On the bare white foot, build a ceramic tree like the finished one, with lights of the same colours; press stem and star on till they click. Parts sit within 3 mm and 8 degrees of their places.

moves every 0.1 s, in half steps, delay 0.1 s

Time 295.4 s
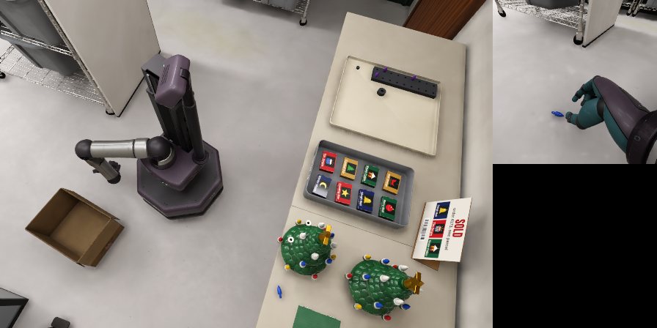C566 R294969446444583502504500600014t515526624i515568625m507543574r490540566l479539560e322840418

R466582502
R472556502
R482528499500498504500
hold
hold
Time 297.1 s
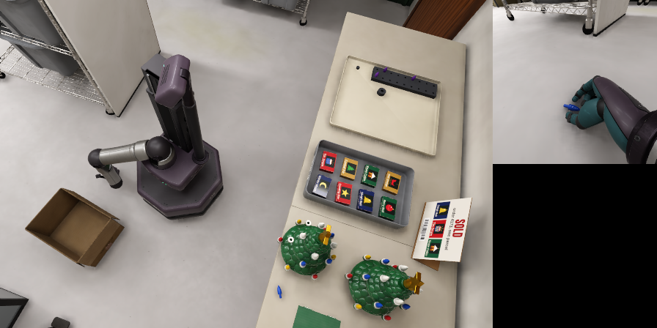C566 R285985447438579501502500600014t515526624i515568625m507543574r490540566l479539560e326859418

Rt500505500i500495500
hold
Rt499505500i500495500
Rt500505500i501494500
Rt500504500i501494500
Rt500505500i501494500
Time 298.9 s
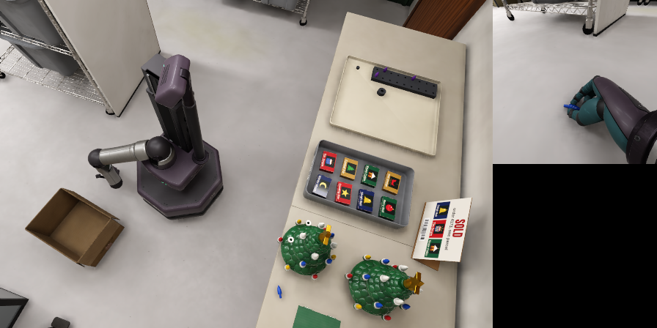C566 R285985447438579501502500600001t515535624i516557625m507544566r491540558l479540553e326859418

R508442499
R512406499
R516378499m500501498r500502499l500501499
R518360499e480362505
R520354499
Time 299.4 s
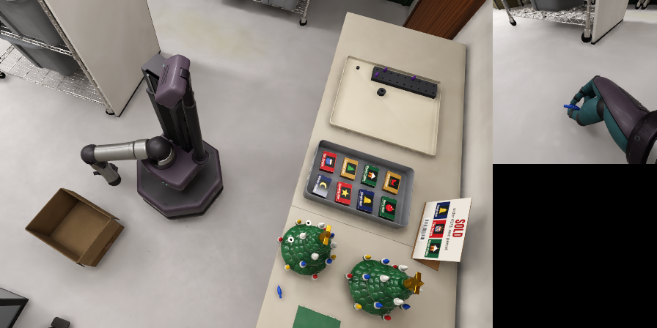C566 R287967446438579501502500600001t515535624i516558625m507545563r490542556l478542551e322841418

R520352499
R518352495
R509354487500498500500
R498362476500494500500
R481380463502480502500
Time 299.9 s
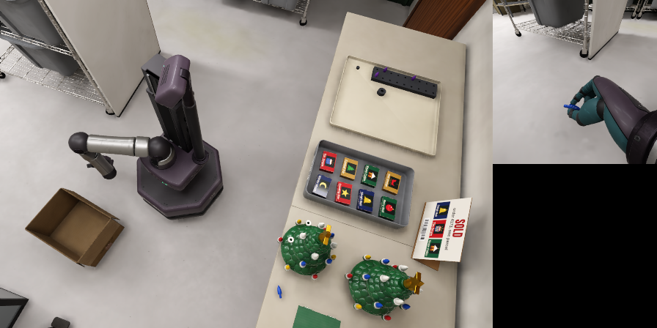C566 R290937444438579500501500600001t515535624i516558625m507545563r490542556l478542551e324811418

R467400452502466504500
R456416443504456504500
R449426433504452506500
R449430425506450506500
R448430419508450505500
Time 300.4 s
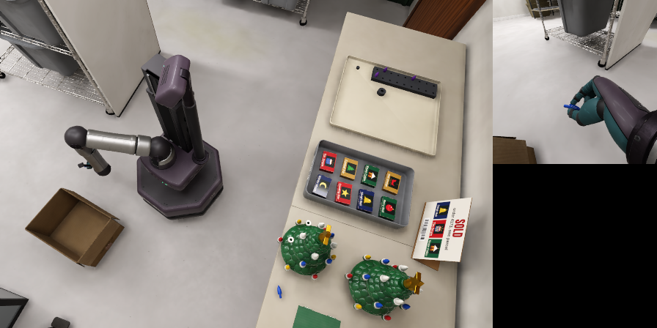C566 R281919432438577485473497596001t515535624i516558625m507545563r490542556l478542551e330795414

R454430419511450507500
R458428417511450507500
R464428418511450507500
R470428416511450507500
R476430417513450509500
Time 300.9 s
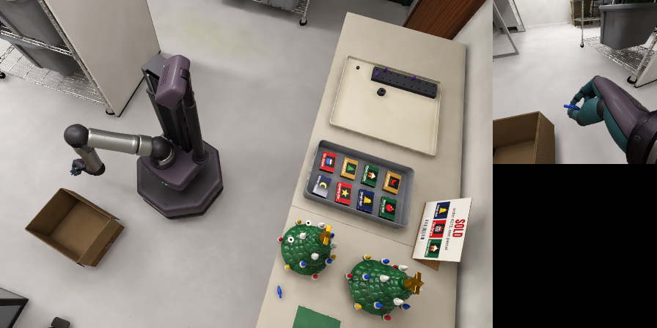C566 R273905414443577470442489580001t515535624i516558625m507545563r490542556l478542551e336784410

R482428417515452509500e532454498
R488428419517452511500e532456498
R492428418517452511500e536456498
R499430420517452511500e536458496
R503432422517452511500t502514496r500501500
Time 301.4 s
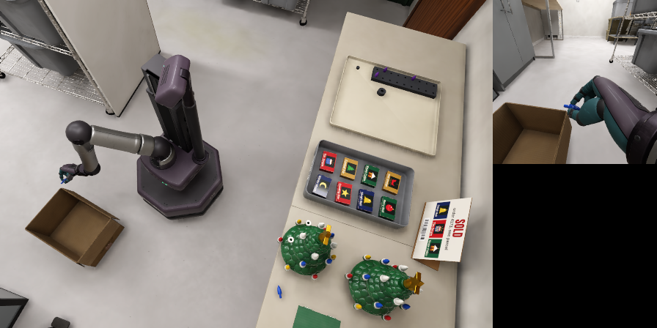C566 R270891397450577460420476554001t515535624i516558625m507545563r490542556l478542551e343775409

R507432423519454513500
R511432425519454513500
R515434427519454515500
R519434431521456515500
R523438432521456515500
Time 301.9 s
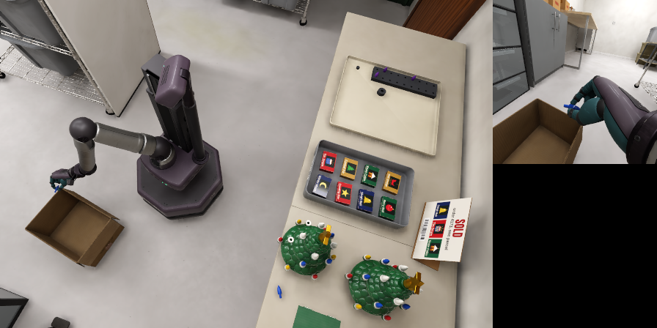C566 R273877381457579456410463522001t515535624i516558625m507545563r490543556l478542551e351767408

R528438434521456517500
R532440438521456517500
R534442440523458518500
R536444443523458518500
R538446445523460518500
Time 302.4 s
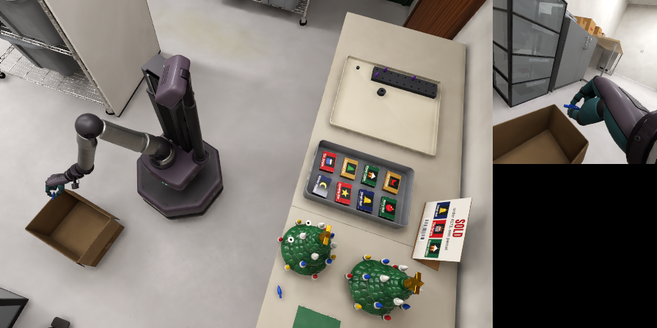C566 R279865369461581457414451488001t515535624i516558625m507545563r490543556l478542551e360760408

R541446449523460520500
R543448451525460520500
R545452455526460522500
R547454459526460522500
R547456461526462522500
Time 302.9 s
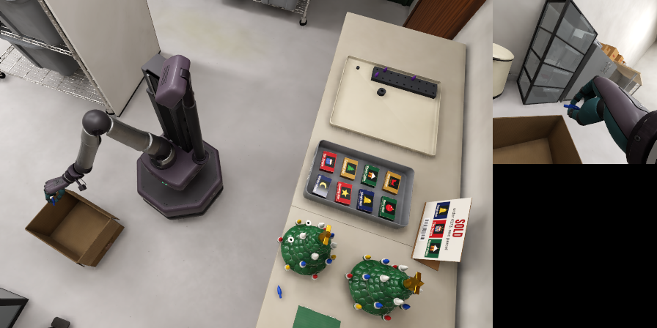C566 R287855359460583460429445456001t515535624i516558625m507545563r490543556l478542551e369754409

R548456463526462522500
R550458467526462524500
R550460471526464524500
R550462475526464524500
R550464475526464526500
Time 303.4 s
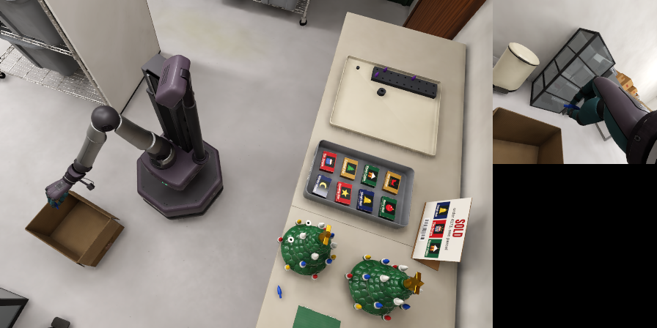C566 R297847352456583465454446430001t515535624i516558625m507545563r490543556l478542551e380749411

R551466479526464526500
R551466481524466526500
R549468485526466528500
R549470487526466528500
R547472489526466530500
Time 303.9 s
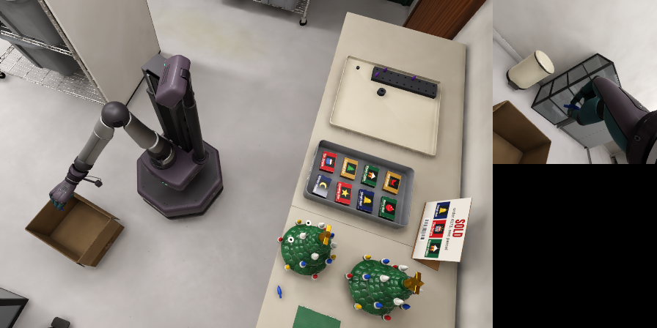C566 R307840348448579468484454412001t515535624i516558625m507545563r490543556l478542551e390746413

R547472491526468530500
R546474493526468530500
R546474495526468530500
R544476497524468530500t503514495
R542476499524470530500
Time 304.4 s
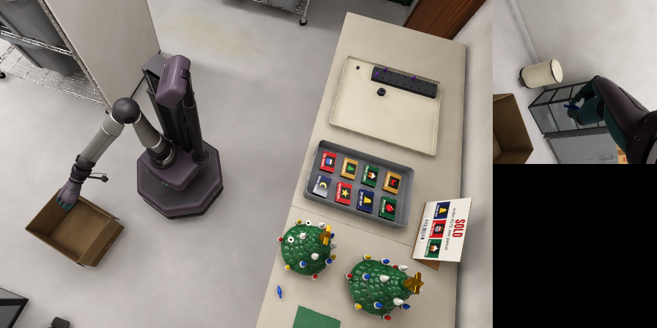C566 R316835346438573469513471405001t515535624i516558625m507545563r490543556l478542551e400744417

R540476501524470532500
R540478503526470532500
R538478505526472534500
R536480506524474532500
R526484504516480523500
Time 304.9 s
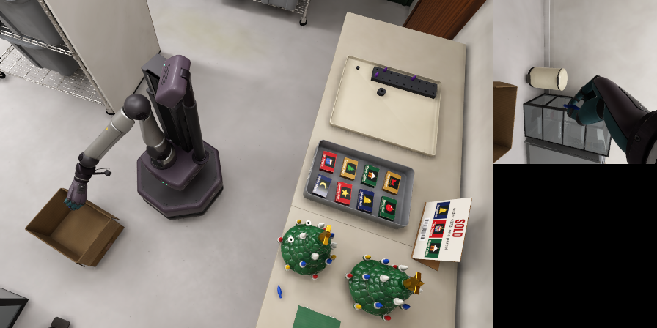C566 R324830347429563468537494407001t516535624i516558625m507545563r490543556l478542551e410744421

hold
R504498502504496504500
hold
R500500500
hold
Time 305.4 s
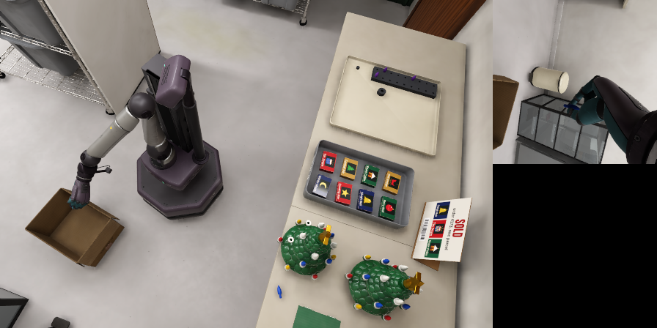C566 R325829347427560467541500409001t516535624i516558625m507545563r490543556l478542551e412744422

hold
R500498502
R500492502
R500486502e500488500
R500478500e498476498
R500470500e496466498
R500462500e498460498
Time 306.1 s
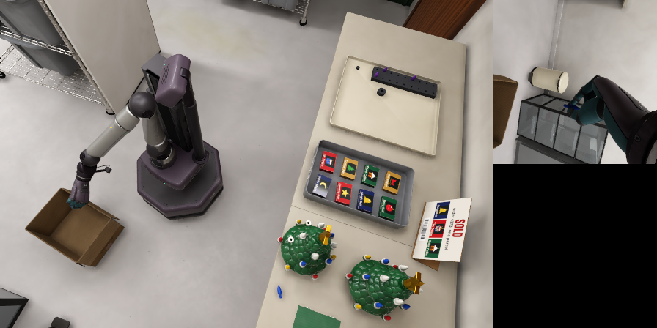C566 R326826347427560467541500409001t516535624i516558625m507545563r490543556l478542551e413741422

R500454502e500454500
R500444502t501514495e502448500
R500438502e504444502
R500432500e506444502
R500436500e504444502
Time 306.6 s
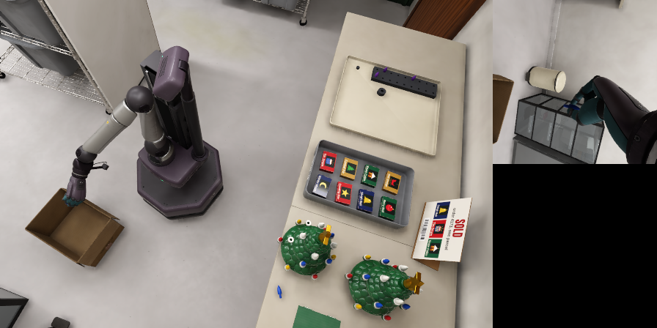C566 R326816347427560467541500409001t516535624i516558625m507545563r490543556l478542551e413730422

R500438500e502444502
R500442502e500444500
R500442500e498444500
R498444502e498444500
R500444502e500444500
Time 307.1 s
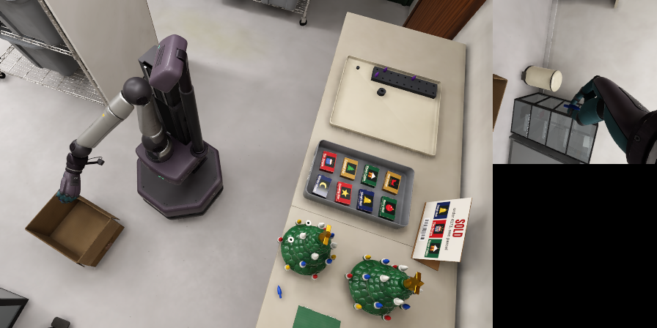C566 R326804347427560467541500409001t515535624i516558625m507545563r490543556l478542551e414719422

R500442502e500444500
R500440500e502444500
R500442500e500444500
R500446500e498444498
R500444502e500444500
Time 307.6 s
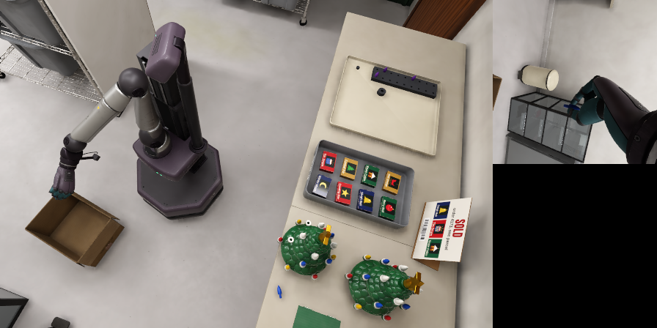C566 R326792347427560467541500409001t515535624i516558625m507545563r490543556l478542551e414707422

R500444502e498444500
R500442502e500444500
R500442502e500444500
R500444500e498444500
R500442500e500444500
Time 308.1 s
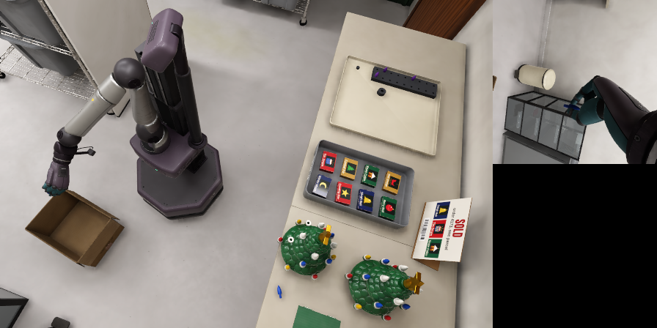C566 R326780347427560467541500409001t515535624i516558625m507545563r490543556l478542551e414696422

R500444500e498444500
R500444502e498444498
R500442502e500444500
R500444502e498444498
R500442500e500444500
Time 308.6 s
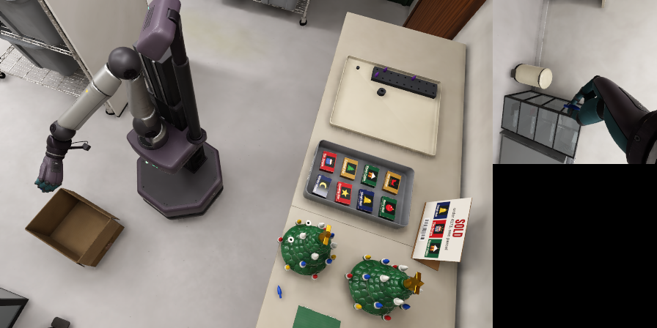C566 R326769347427560467541500409001t515535624i516558625m507545563r490543556l478542551e414684422

R500442500e500444500
R500444502e498444500
R500444502e498444498
R500442502e500444500
R500442502e500444500
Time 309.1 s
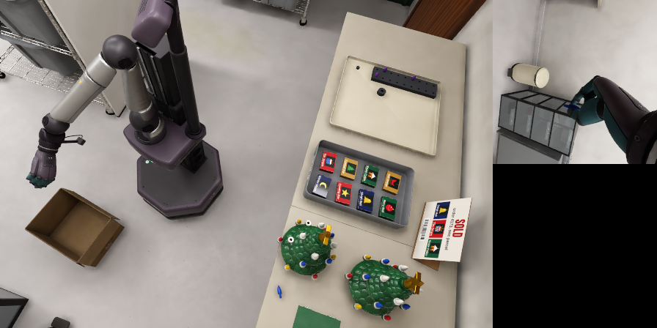C566 R326757347427560467541500409001t515535624i516558625m507545563r490543556l478542551e414673422

R498444502e498444500
R500444500e498444500
R500444500e498444498
R500442502e500444500
R500442502e500444500
